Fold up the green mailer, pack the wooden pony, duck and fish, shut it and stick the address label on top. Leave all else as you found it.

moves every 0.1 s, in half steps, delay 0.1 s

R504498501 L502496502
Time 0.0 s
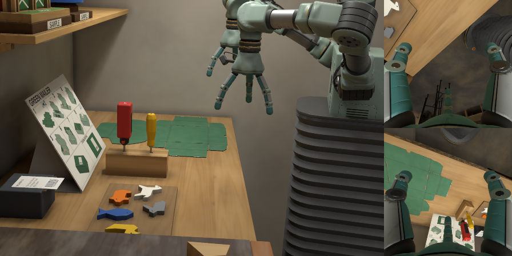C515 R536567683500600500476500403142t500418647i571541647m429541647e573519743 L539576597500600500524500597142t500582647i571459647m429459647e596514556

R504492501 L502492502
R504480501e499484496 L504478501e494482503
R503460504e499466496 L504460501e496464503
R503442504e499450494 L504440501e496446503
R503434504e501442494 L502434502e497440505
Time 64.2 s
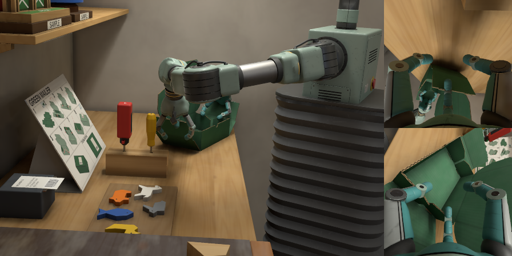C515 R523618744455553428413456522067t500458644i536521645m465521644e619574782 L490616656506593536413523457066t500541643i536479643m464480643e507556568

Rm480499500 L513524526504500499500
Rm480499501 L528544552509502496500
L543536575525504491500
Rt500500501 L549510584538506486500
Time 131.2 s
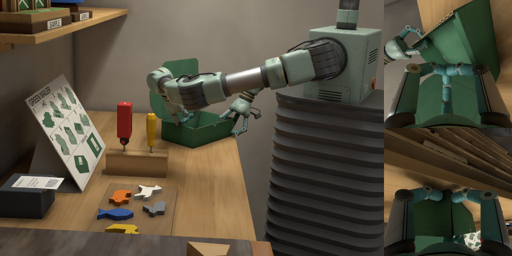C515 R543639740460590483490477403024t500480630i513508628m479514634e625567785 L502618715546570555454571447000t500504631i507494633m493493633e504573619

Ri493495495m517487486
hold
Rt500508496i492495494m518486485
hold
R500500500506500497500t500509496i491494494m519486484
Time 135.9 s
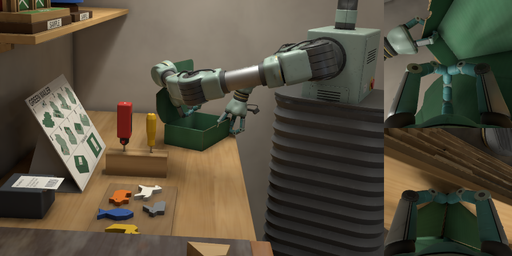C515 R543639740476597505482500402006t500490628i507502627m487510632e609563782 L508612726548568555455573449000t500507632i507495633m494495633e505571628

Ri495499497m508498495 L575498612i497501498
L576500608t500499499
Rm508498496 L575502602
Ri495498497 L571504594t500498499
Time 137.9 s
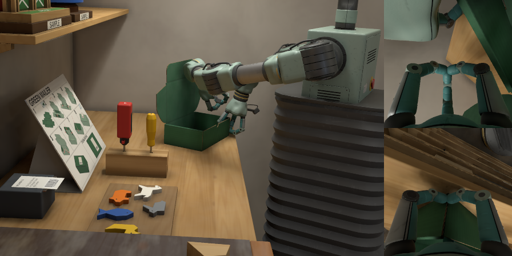C515 R543639741476597504482500402006t500490629i507502627m487510632e609563782 L535615764548568555455573448000t500507632i507495633m494495633e525570663

hold
Ri493497494m507498497 L493496487500490500500
Rt500502499i492496493m508497496 L484496481500480500500
L479502476500474500500
L481506477500476500500
L489512484500484500500
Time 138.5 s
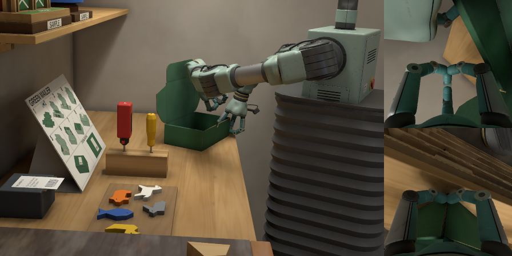C515 R543639741476597504482500402006t500490629i507502627m487510632e609563782 L532615763543568559460573445000t500507632i507495633m494495633e521572658

Rm508498497 L496518491
L501520494
L501522496
L501524496
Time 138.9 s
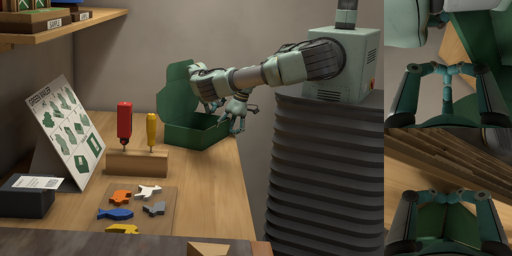C515 R543639741476597504482500402006t500490629i507502627m487510633e609563782 L530618761539568562464573442000t500506631i507495633m494495633e519574655

Rt500502500 L504528497m503502497
Ri496500499m507496495 L504530497
Rt500501500i497500499m505497496 L504532497
Ri499500500m502499499 L504534497
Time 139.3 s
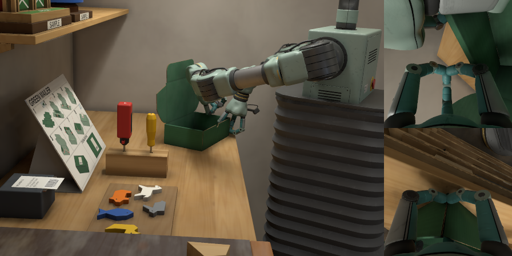C515 R543639741476597505482500402006t500490629i507501628m487510633e609563782 L530618761537570561463572441000t500504631i507493633m494493633e520574655

Rt500499500i501500500m500501500
Ri502501500m499501500 L504534497
L504534499505500495500
Lm503504498
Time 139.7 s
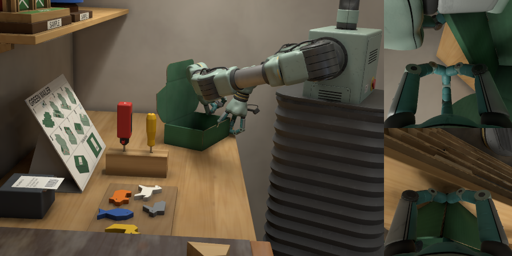C515 R544639740476597505482500402008t500489629i508502628m486510633e609563781 L530619761537571561462571440000t500503631i507493633m494492633e520573656

hold
Lt500503500
Rm502502500
hold
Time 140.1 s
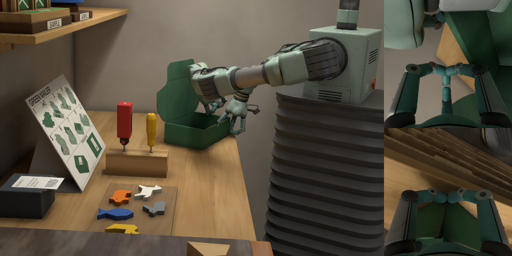C515 R544639740476597505482500402010t500489629i509502628m485510633e609563781 L530619761536571561463571440000t500503631i507492633m494492633e520573656

hold
Rt500497500i502501500m499503500 L503520495i497503498
Rt500496500i503502500m498504500 L503506495
Rt500494501i507505502m497503499 L501488494
R498498500t500495502i506505503m497502499 L500470490i498502498
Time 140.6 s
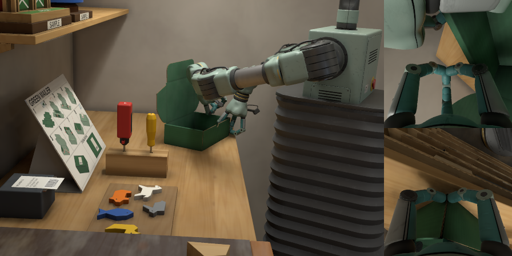C515 R544640740476597504482500402013t500486629i510503628m484512633e609564781 L530619761536571560463571440000t500504631i507493633m494493633e520573656

R498494500t500494503i507506504m497499500 L491454473t500503501i499501499m501502499
R500490498500498500500t500494502i506505502m497499500 L483442454t500505501i503498500m497499499
R499482496500488500500i504504501m498498500 L471444426t500506501i505497500m495497500
R499472496500478498500t500496501i504503501m498500500 L466450407t500506501i506496501m494496500
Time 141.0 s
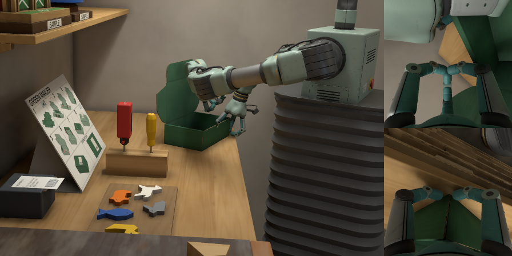C515 R543640741476597504482500402027t500479632i518509631m481513632e609563782 L529613758538569562464572441002t500508632i508494632m493494633e516572651

R500452498495470497500m498500500e504460509 L460456388i504498501m496498501
R500430498493468497500 L459460373t500503500
R502410500488474502500 L459464363t500501500m499500500
R504400497485484505500 L462466355t500502500i502500500m498500500
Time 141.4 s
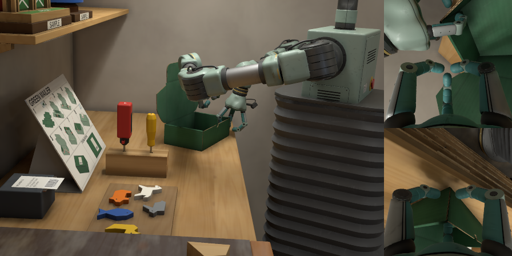C515 R543633741477597499497498400033t500475633i521512632m479512632e610558783 L522606741538568562464573442014t500514632i513491633m488491633e507569634

R507398503483492507500 L465470352t500501500i501500500
R507404507487496507500 L469474349498500500500m499500500
R506420511493492505500 L475484352490500502500i500501500
R503438516497490507500 L480494353482498503500
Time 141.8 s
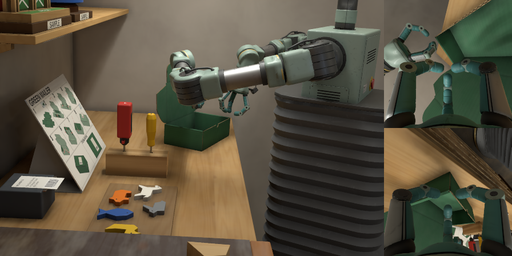C515 R543616741474596489505490401034t500475633i521512632m478512632e617550786 L515601716538568563464573442017t500516632i514491633m486491633e501567610

R500454522501486506500 L484504352473496507500
R498460531503486506500 L485512348467492508500i499501500m501501500
R499464535503486506500 L484516344461492512500
R497466537503486506500 L482520345460492512500
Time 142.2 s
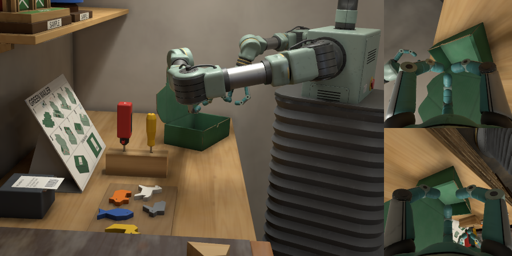C515 R543607745472595486512490401034t500475633i521512632m478512632e621546788 L511601691533577554463563432016t500516632i514492633m486492633e501562589

R495468540503486506500 L480522345456490513500
R494472542503488506500 L480522345454490513500
R494474542503488504500 L480516345452488513500
R494474542503488504500e511484502 L478512345452488515500
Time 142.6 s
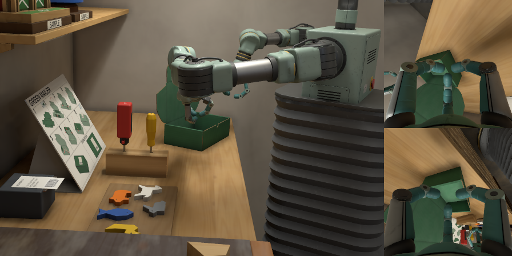C515 R542602752470594486521492402034t500475633i521512632m478512632e625543788 L507605664525590535464542417015t500516632i513492633m487492633e504554574

R494474544503488506500e508482500 L478506345452488515500
R494476544503488506500 L476500346452488515500
R494478544503488506500 L476498346450488516500
R494476544503488506500 L470494347450490518500
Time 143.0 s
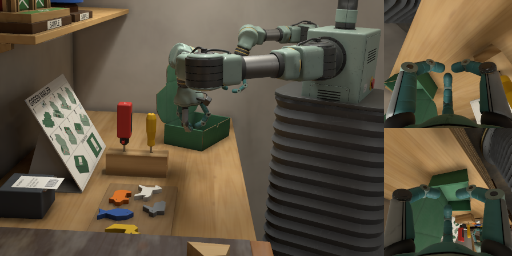C515 R541598759469594485528494404034t500475633i521512632m478512632e627540789 L503608637515598510468515406015t500516632i513492633m487492633e509547562

R492476544503490506500 L465494350453490519500
R494476544503490504500 L459496351453490519500
R494476544505490503500 L449502353453490519500e524476467
R494476544505488503500 L438508359453490519500
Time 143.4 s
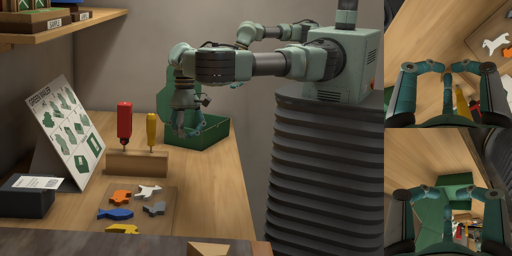C515 R540595767467593484534496406034t500475633i521512632m478512632e629539789 L497607610504599484474485404015t500516632i513492633m487492633e514542552

R494476542503488506500 L430516371457490519500
R495478538503490506500 L427520388461492518500
R497482529503492504500 L439520414468494514500
R500486520502494502500 L452514440478496510500
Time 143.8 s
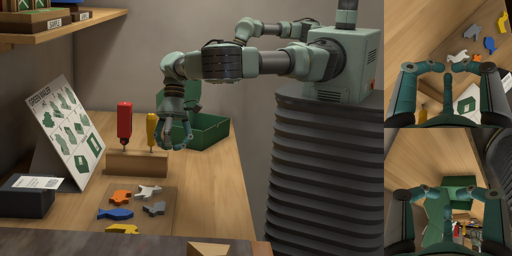C515 R538591774466593484540499409034t500475633i521512632m478512632e629537789 L485610587496592460483460410015t500516632i513492633m487492633e517540548

L471508467487498507500
R501494504
R502496502500500502500
hold
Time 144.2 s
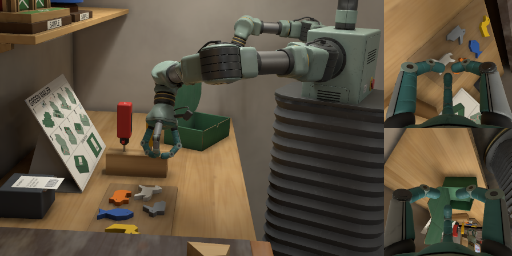C515 R538589777466593484543500410034t500475633i521512632m478512632e629537789 L479612579493587451486450414015t500516632i513492633m487492633e517541549

hold
hold
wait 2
R506498499 L503498504
hold
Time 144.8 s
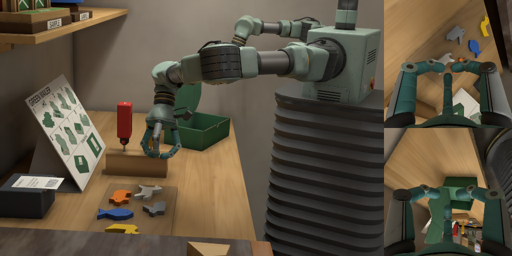C515 R538589777465592484543500410034t500475633i521512632m478512632e629537789 L479612579493587451487450414015t500516632i513492633m487492633e517541549

hold
hold
hold
Lt500501502i501499501m499499501
Lt500512510i511494509m489494509
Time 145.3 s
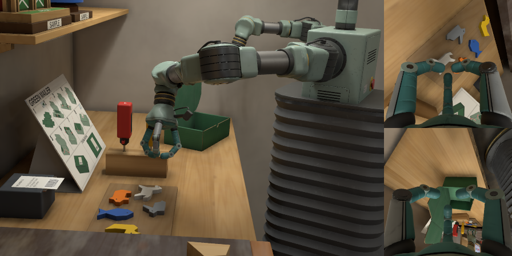C515 R538589777465592484543500410034t500475633i521512632m478512632e630537789 L479612580493587451487450414015t500516632i513492633m487492633e516541549

Lt500533516i531482516m469482516
Lt500551513i546474513m454474513
Lt500548504i543475504m457475504
Lt500533498i530483498m470483498
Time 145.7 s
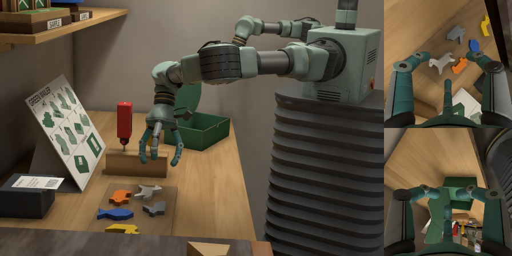C515 R538589777465592484543500410034t500475633i521512632m478512632e630537789 L479612580493587451486450414099t500558650i549471650m451471650e516541549

Lt500516497
hold
hold
Rt500499501i501501501m499501501
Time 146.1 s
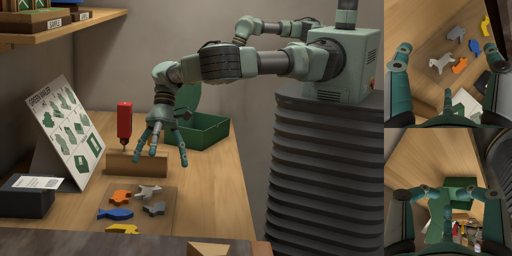C515 R538589777465592484543500410034t500475633i521512632m478512632e630537789 L479612580493587451487450414142t500581647i571459647m429459647e516541549

Rt500489509i510506509m491506509
Rt500473515i527515516m474516516
Rt500459513i541523513m459523513
Rt500461505i537522504m462521504
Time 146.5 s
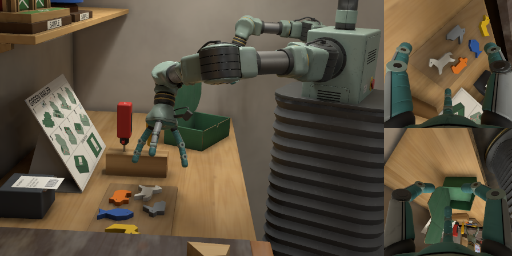C515 R538589777465592484543500410074t500456646i539523646m461523646e630537789 L479612580493587451487450414142t500582647i571459647m429459647e516541549

Rt500471499i524514498m476514498
Rt500484497
hold
Rt500496499
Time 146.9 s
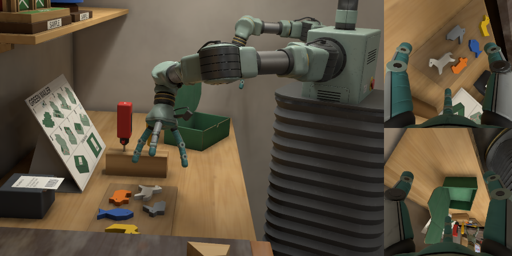C515 R538589777465592484543500410142t500419647i570541647m430541647e630537789 L479612580493587451487450414142t500582647i571459647m429459647e516541549

Rt500499500m499500500
Rt500502500i499499500m501499500 Lt500498501i498501501m502501501
L502496502t500493502i492505503m508505503
Rt500504500i498499500m502499500 L500496502t500496500i496502500m504502500
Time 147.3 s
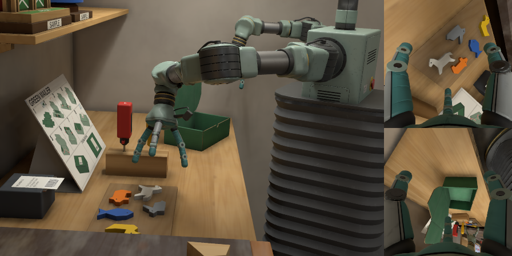C515 R538589777465592484543500410142t500419647i570540647m430540647e630537789 L479612580493587451487450414142t500581647i570460648m430460647e516541549

Rt500504501i494497502m505497502 L498494502500502502500t500498501i496502501m504502501
Rt500501500i499500500m501499500 L498494502t500502499i504498498m497498498
Rt500504500i497498500m503498500 L498494502t500498499i500500498m500500498
Ri498499499m502499499 L498494502500502500500
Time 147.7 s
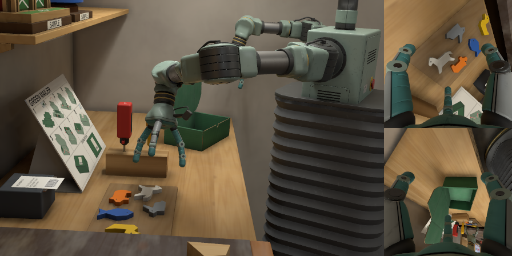C515 R538589777465592484543500410138t500422647i567539647m433538648e630537789 L478611580492587451486450414139t500578648i567461648m434462648e516541550

Ri497498499m503499499 L498492502t500496499i498501499m502501499
Rt500503499i497498499m503498499 L498492502500502500500t500496500i497502500m504502500
Ri496498500m503498500 L498492502500502500500t500496500i496502500m504502500
Rt500503500i496498500m504498500 L498492502i496502500m504502500
